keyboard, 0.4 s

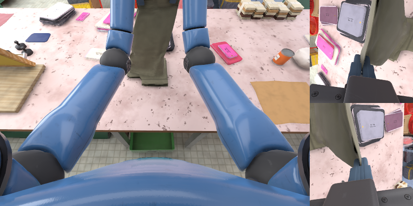R 80 259 683, -13 82 57, -3 -57 82, 3. L -63 264 680, 8 81 57, 3 57 -82, 7. Base. Head 0 60. Camera 756, 0 87 50, 100 0 0

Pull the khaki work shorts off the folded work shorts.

R> r39 x3 L> r38 x7
